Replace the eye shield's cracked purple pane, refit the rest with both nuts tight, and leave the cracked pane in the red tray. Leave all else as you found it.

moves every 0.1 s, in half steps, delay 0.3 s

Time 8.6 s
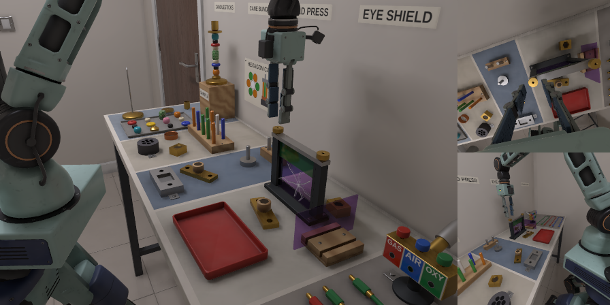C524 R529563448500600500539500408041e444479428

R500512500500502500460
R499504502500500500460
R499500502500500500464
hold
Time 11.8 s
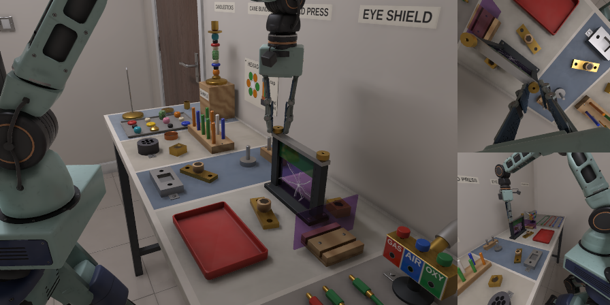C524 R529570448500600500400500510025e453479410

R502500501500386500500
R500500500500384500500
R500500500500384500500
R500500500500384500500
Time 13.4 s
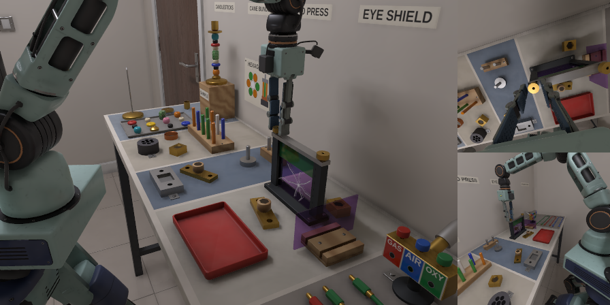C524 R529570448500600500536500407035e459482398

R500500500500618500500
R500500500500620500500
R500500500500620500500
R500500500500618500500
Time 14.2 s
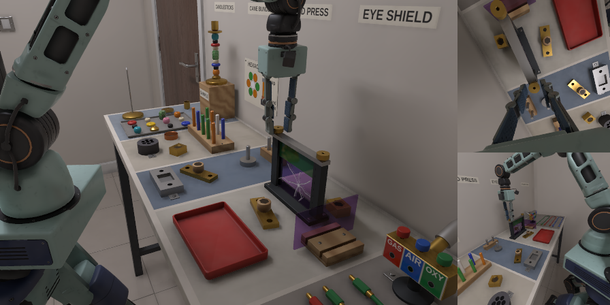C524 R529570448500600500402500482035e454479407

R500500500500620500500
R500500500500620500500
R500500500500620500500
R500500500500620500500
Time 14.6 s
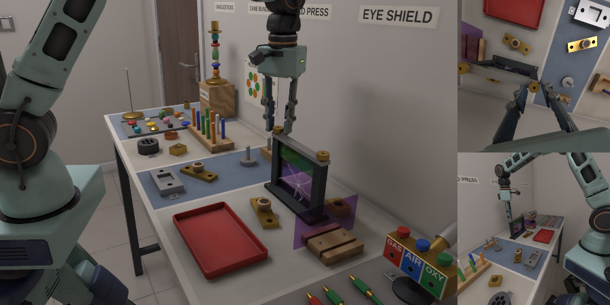C524 R529570448500600500424500565035e452479411

R500500500500620500500
R500500500500620500500
R500500500500618500500
R500500500500618500500
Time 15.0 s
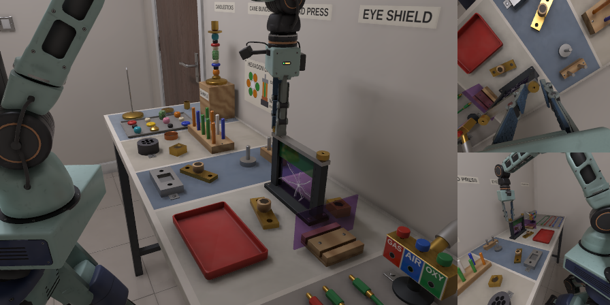C524 R529569448500600500504500600035e450478416

R500500500500620500500
R500500500500612500487
R500500500500564500500
R500500500500510500500
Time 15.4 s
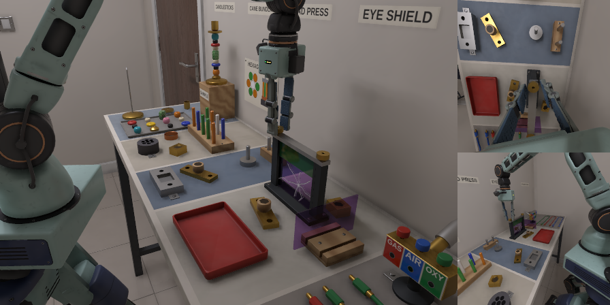C524 R529569448500600500580500560035e449479420

R500500500500448500500
R502500501501402498500
R500500500501384498500
R500500500500380500500
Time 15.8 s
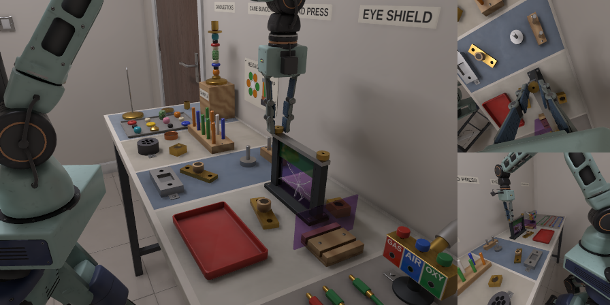C524 R529570448499600500595501531025e448479422

R500500500500382500500
R500500500500380500500
R500500500500380500500
R500500500500380500500
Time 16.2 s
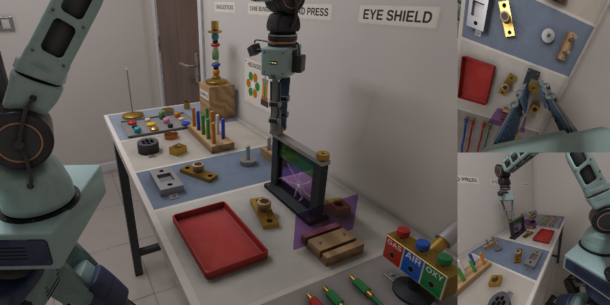C524 R529569448500600500539500592025e449478418

R500500500500380500500
R500500500500380500500
R501500498500380500500e507502488
R501500498500380500500
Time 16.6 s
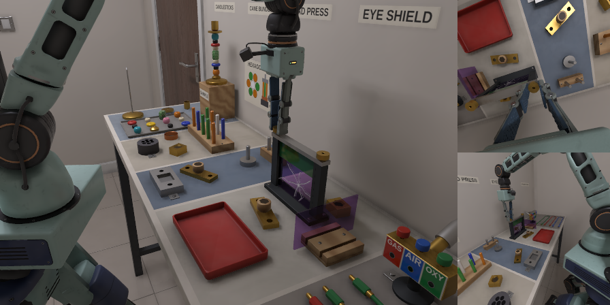C524 R529569448500600500453500588025e451478414

R501500498500382500500
R501500498500382500500
R501500498500380500500
R501500498500380500500
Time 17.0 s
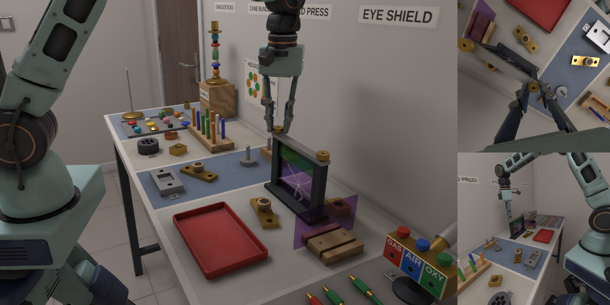C524 R529569448500600500402500518025e453479410

R501500498500380500500
R501500498500382500500
R501500498500382500500
R503500500500380500500
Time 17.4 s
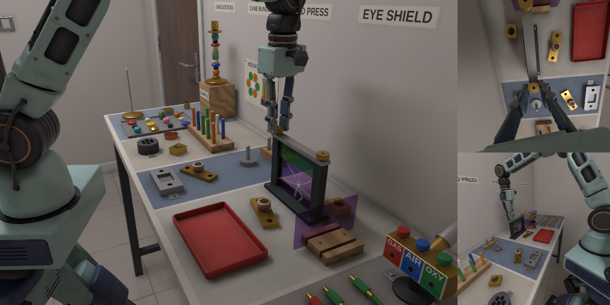C524 R529569448500600500425500434025e455479406

R503500500501380498500
R503500500501390498510
R503500500500434500500
R502500501500492500500
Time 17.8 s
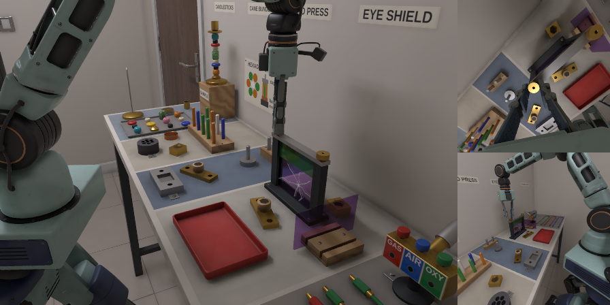C524 R529569448500600500505500400025e457481402

R499500502500552500500
R497500500500596500500
R499500502500616500500
R500500500500620500500
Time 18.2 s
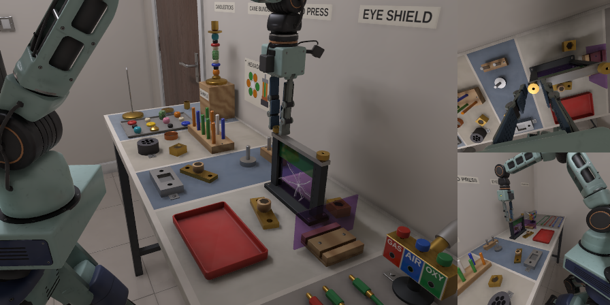C524 R529569448500600500535500406036e459482399

R500500500500620500500
R500500500500620500500
R500500500500620500500
R500500500500620500500
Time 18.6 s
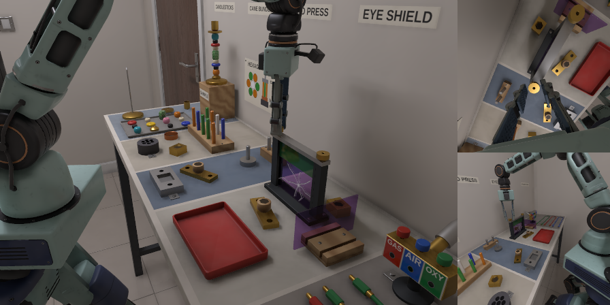C524 R529569448500600500453500412036e457480403

R500500500500620500500
R500500500500618500500
R500500500500618500500
R500500500500620500500
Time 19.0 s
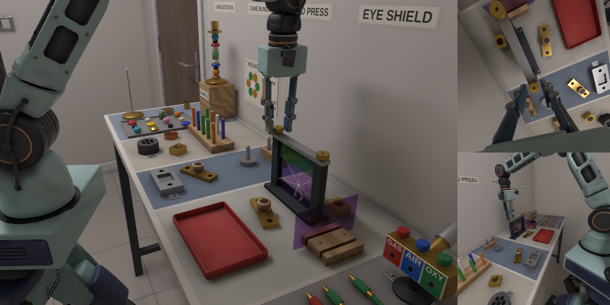C524 R529569448500600500402500483036e454479408

R500500500500618500500
R500500500499620502500
R500500500499618502500
R500500500500618500500
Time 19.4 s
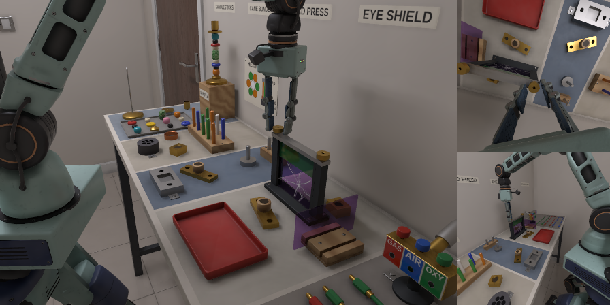C524 R529569448500600500425500566036e452478412

R500500500500618500500
R500500500500620500500
R500500500500618500500
R500500500500618500500
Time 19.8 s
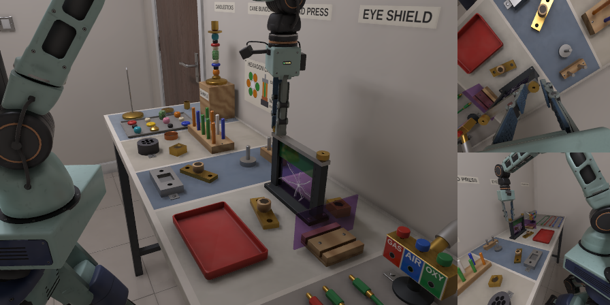C524 R529569448500600500504500600036e450478416

R500500500498620499500
R500500500498610499500
R500500500500570500500
hold
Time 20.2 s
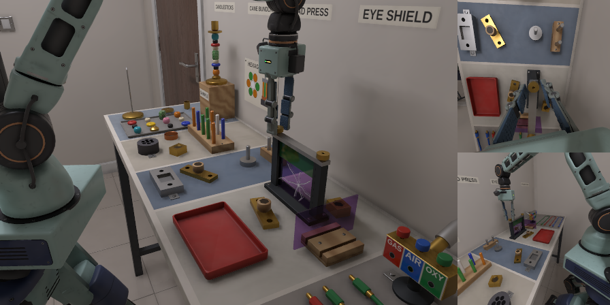C524 R529569448500600500581500559036e449479420

hold
R499500502500500500500
hold
hold
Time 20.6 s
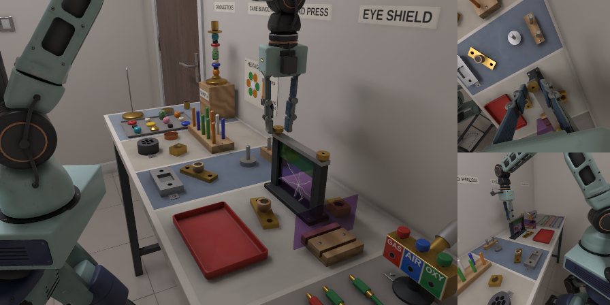C524 R529569448500600500598500521036e448479422

R500500500500494500486
R500500500500484500500
R500500500500444500500
R501500498500404500500
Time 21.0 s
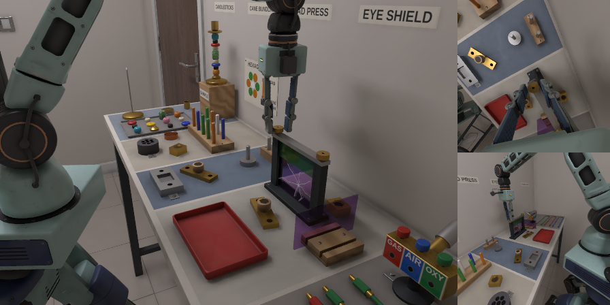C524 R529569448500600500598500521036e448479422

R501500498500384500500
R501500498500380500500
R501500498500378500500
R503500500500380500500
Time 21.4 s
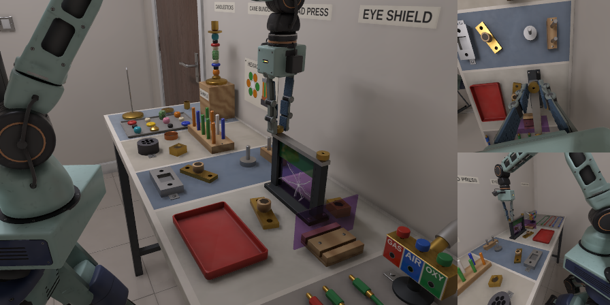C524 R529569448500600500575500566025e448479420

R503500500500382500500
R503500500500380500500
R503500500500380500500
R503500500500380500500
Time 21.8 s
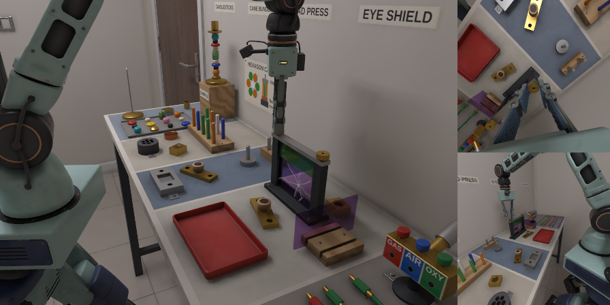C524 R529569448500600500495500600025e450478416

R503500500500382500500
R503500500500380500500
R502500501500382500500
R502500501500380500500
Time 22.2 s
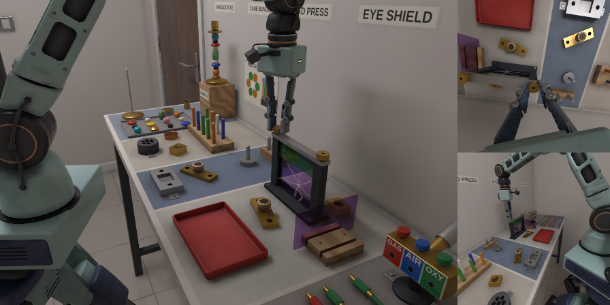C524 R529569448500600500419500558025e452478412

R502500501500380500500
R502500501500380500500
R502498501500380500500
R500498500500380500500e510504485
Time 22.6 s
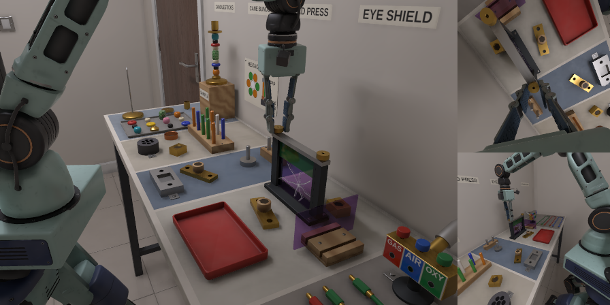C524 R529569448500600500404500473025e454479408

R500498500500382500500
R500498500500380500500
R500498500500378500500
R500498500500388500510
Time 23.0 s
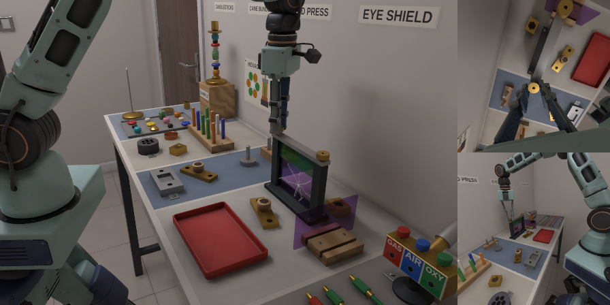C524 R529569448500600500460500408025e456480404

R500498500500436500500
R500500500502492501500
R500502500500552500500
R500502500500596500500
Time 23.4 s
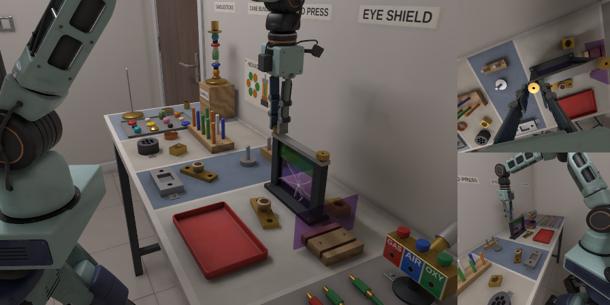C524 R529569448501600500541500409031e458481399

R499500502500616500500
R500500500500620500500
R500498500500618500500
R500500500500620500500
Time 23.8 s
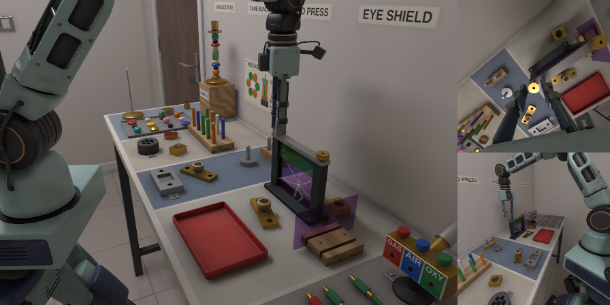C524 R529569448500600500496500400036e457481401

R500500500500620500500
R500500500500620500500
R500500500500620500500
R500500500500620500500
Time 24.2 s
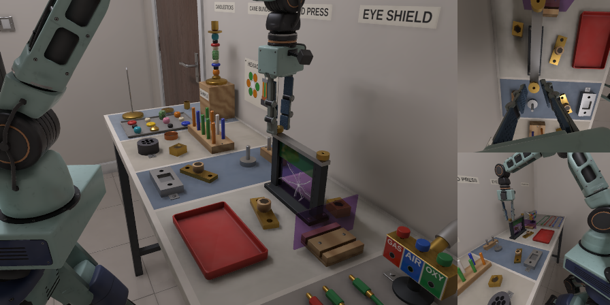C524 R529569448500600500419500441035e455479405

R500500500500618500500
R500500500500620500500
R500500500500620500500
R500500500500620500500
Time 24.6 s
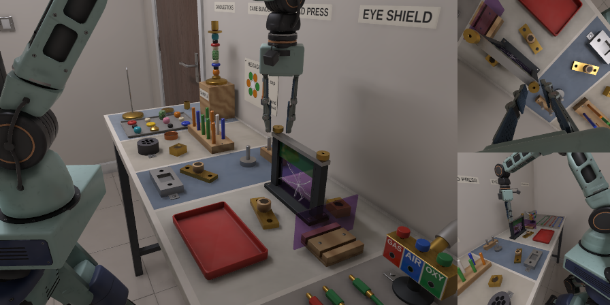C524 R529569448500600500403500526035e453479410

R500500500500618500500
R500500500500618500500
R500500500500620500500
R500500500500618500500
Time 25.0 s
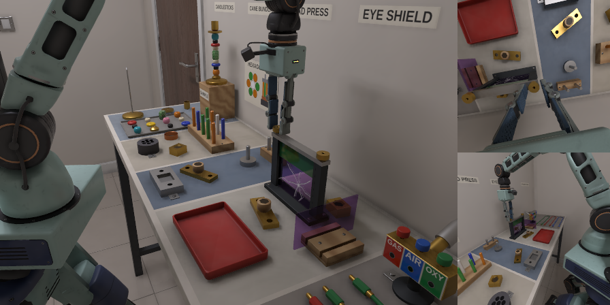C524 R529569448500600500461500592036e451478414

R500500500500618500500
R500500500500618500500
R500500500500620500500
R500500500500610500486
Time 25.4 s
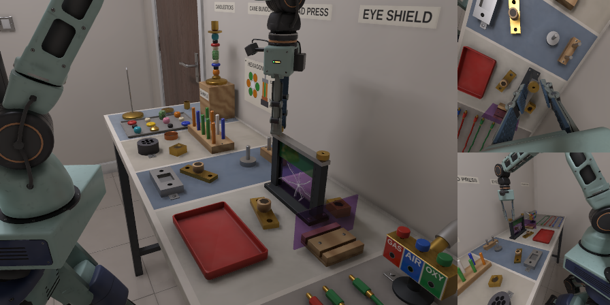C524 R529569448500600500547500589036e450478418

R500502500500564500500
R500502500498508499500
R502500501498448499500
R502500501500404500500
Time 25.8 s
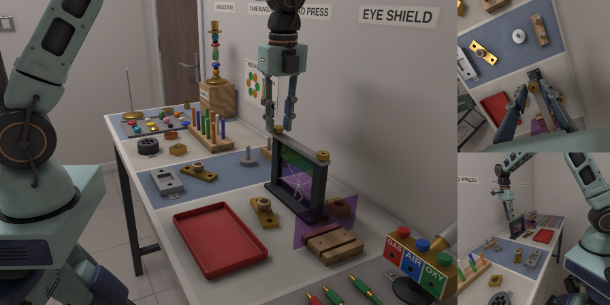C524 R529569448500600500597500526030e448479422

R501500498502384501500
R501500498502380501500
R500500500500380500500
R500500500500380500500
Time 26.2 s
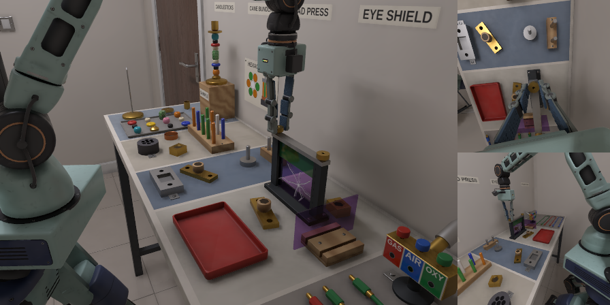C524 R529569448500600500575500566025e448479420

R500500500500382500500
R501500498500382500500
R501500498500380500500
R501500498500380500500
